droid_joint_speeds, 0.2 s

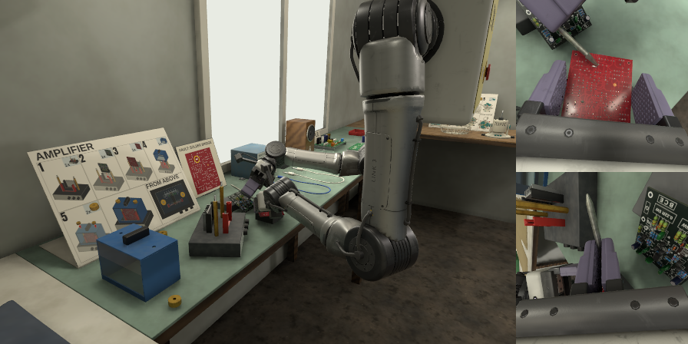R joints 17 7 -25 83 63 -69 167, 496 2 823, 10 82 -56, 53 -52 -67, 5. L joints -8 6 -26 105 27 -41 149, 409 6 797, 59 -61 -53, -72 -69 0, 75. Torso joints 407. Base. Camera -113 850 1209, 53 -79 -29, -83 -56 0

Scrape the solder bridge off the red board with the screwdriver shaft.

[-0.01, 0.01, 0.00, 0.01, 0.00, 0.00, 0.00, 1.00, 0.00, 0.00, 0.00, 0.00, 0.00, 0.00, 0.00, 0.31, 0.000, 0.000, 0.000, 0.00]
